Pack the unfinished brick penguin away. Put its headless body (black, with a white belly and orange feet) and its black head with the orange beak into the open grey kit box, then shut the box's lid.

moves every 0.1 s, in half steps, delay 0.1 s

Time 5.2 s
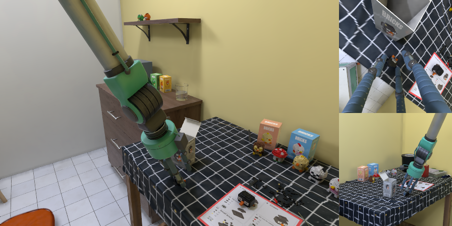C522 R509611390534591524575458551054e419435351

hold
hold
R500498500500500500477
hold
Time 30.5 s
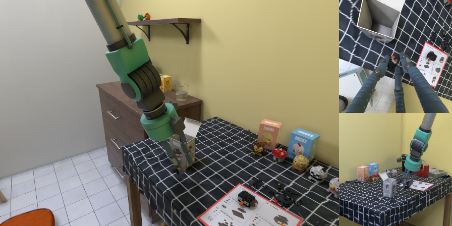C522 R510599391537592511589461524038e428417360

R499462506497570500500e522458561
R498460507496576495500
R497458510498576491500
R498462514499574488500
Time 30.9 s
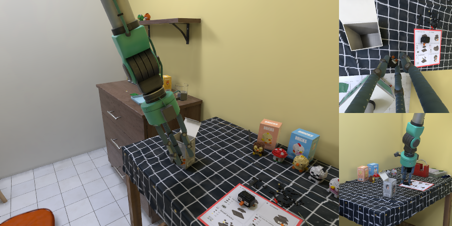C522 R510591391539592493590461482038e433408371

R502460519502574486500
R501460524510572487500
R501466527519570493500
R500466530530566500500
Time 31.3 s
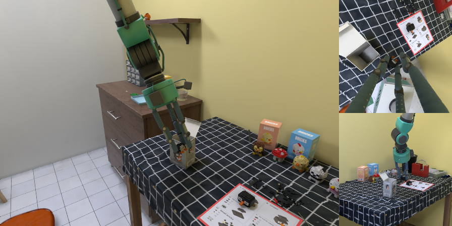C522 R510584395538589475565455439038e429407379

R500472533536564505500
R500476536539564508500
R499482538537566512500
R500488543534566514500
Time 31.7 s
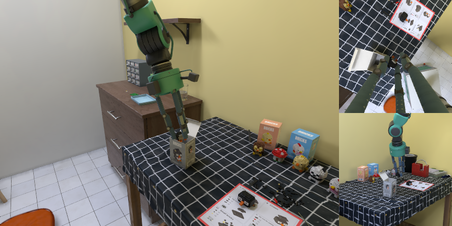C522 R509578401526595481529474408038e429403377

R502498542531564517500
R500506536529562518500
R501512527522554516500
R499514516516538511500
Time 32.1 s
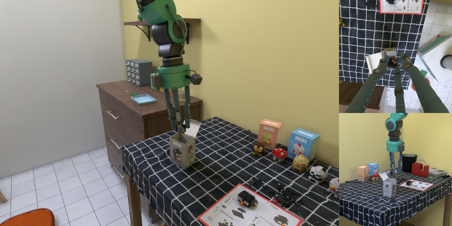C522 R509577410510599494486495401038e433404375

R501510507508522507500
R501506502505510504500
hold
hold
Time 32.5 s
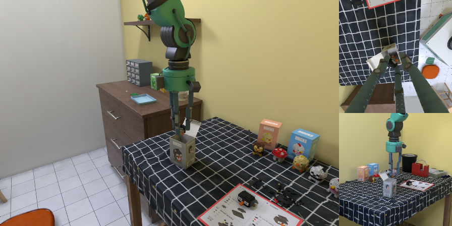C522 R509579412503600500467501406038e436406374

R499498498
hold
hold
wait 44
R500504500
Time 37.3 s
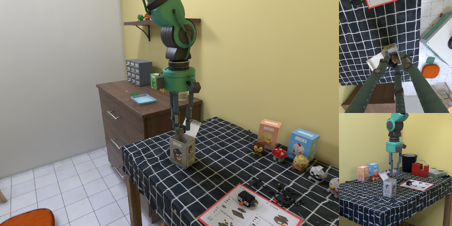C522 R509579412503600500467501406038e436406374

R501508502
R501516502500502500500
R500524503
R500530503
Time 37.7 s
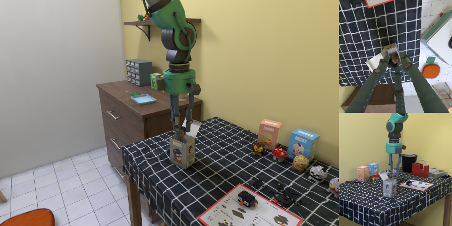C522 R509581412503600500466501406038e437407374

R501534502
R503534500500498500500
R502534499500494500500
R503532498500486500500
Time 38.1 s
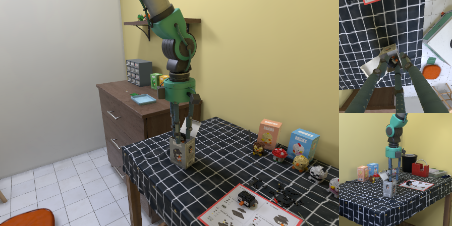C522 R510588413503600500467501406038e440411376

R503534498499478498500
R504538499499476498500
R503542500500480500500
R503546498500488500500
